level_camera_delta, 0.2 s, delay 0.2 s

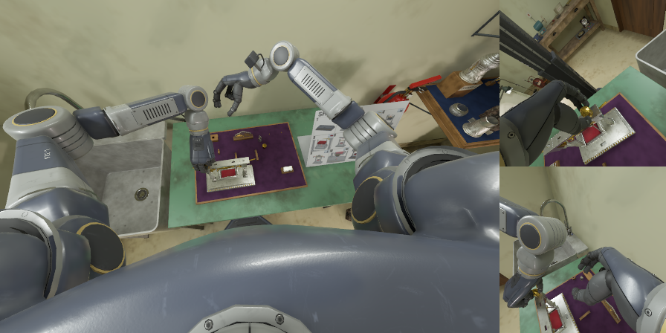R -87 446 400, -42 77 -48, -75 0 66, 40, tips 15 19 124, 24 74 125, 6 75 125, -10 40 66, -21 39 60. L -171 569 248, 0 100 0, -5 0 100, 16, tips 15 -30 124, 24 -62 126, 6 -61 126, -10 -42 56, -22 -41 51. Base. Head -9 67. Camera 824, 0 92 38, 100 0 0

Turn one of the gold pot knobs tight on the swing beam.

R499500500500500500499t500500500i500500500m500500500r500500500l500500500 L499500499501507501485t500491497i499505498m500504498r500501500l500500500 B500500500 E500500
